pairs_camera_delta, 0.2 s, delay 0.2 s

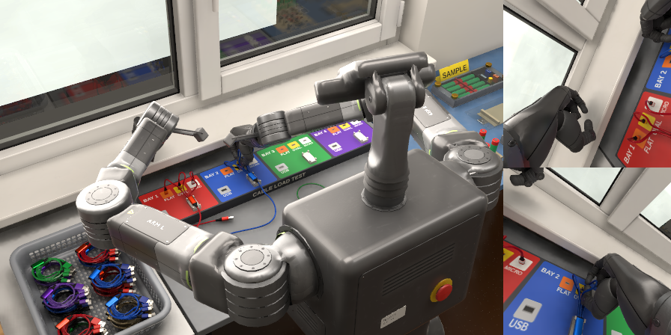R -36 -18 1694, -15 71 69, -43 -67 60, 0, tips 15 37 106, 19 53 109, 7 45 62, -10 43 56, -22 42 51. L -248 -36 1603, -31 68 67, 3 71 -70, 5, tips 17 -32 106, 18 -61 108, 7 -43 74, -10 -40 66, -21 -39 59. Base. Camera 1160, 0 -75 -67

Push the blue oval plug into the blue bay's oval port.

R: position x=+0 y=+0 z=+0 rotation rx=-0.1 ry=+0.1 rz=-0.1 thumb thumb_x=+4 thumb_y=+16 thumb_z=-8 index index_x=+4 index_y=-15 index_z=-11 middle middle_x=+0 middle_y=+0 middle_z=+0 ring ring_x=+0 ring_y=+0 ring_z=+0 little little_x=+0 little_y=+0 little_z=+0 | L: position x=+0 y=+0 z=+0 rotation rx=-0.1 ry=+0.0 rz=+0.0 grip=-1 thumb thumb_x=+1 thumb_y=+0 thumb_z=+0 index index_x=+0 index_y=+0 index_z=+0 middle middle_x=+0 middle_y=+0 middle_z=+0 ring ring_x=+0 ring_y=+0 ring_z=-1 little little_x=+0 little_y=+0 little_z=+0 | base forward=+0 left=+0 turn_left=+0.0
